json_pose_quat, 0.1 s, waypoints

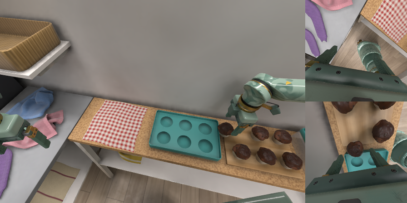R 388 -385 104, 1 0 -100, -97 23 -1, 80. L 342 330 225, 0 0 -100, 0 -100 0, 110. Base. Head -8 50. Camera 125 -11 623, 64 -9 -77, -15 -99 0
{"right": {"position": [0.388, -0.385, 0.104], "rotation": [0.004, -0.621, 0.784, -0.001], "gripper": 0.080}, "left": {"position": [0.342, 0.330, 0.225], "rotation": [0.000, -1.000, -0.001, 0.000], "gripper": 0.110}, "base": [0.000, 0.000, 0.000], "head": [-0.146, 0.872]}

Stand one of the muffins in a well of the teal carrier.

{"right": {"position": [0.393, -0.380, 0.082], "rotation": [0.004, -0.605, 0.796, -0.001]}, "head": [-0.144, 0.868]}
